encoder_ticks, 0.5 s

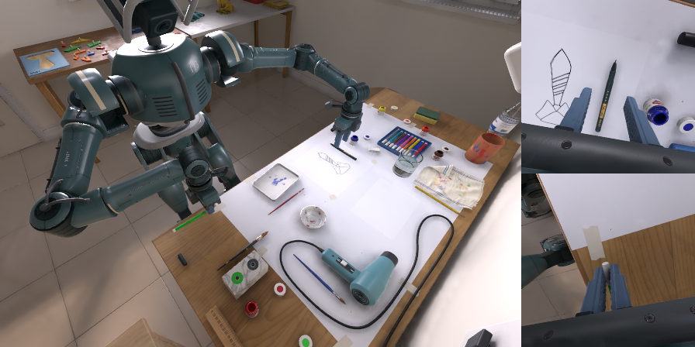R joints 71 38 -79 118 -103 95 -8, 376 -113 46, 1 2 -100, 100 -7 0, 8. L joints 68 70 -70 86 83 -89 14, 461 455 47, 0 0 -100, 1 100 0, 45. Torso joints 268. Base. Camera 788 -262 674, -50 44 -75, 66 75 0
2859,2482,1153,3394,874,3134,1959,8,2820,2847,1254,3032,2992,1039,2212,45,268,0,0,2048

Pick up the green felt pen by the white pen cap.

2936,2408,1184,3375,894,3161,1849,0,2877,2824,1307,3008,3062,958,2190,45,268,0,0,2048
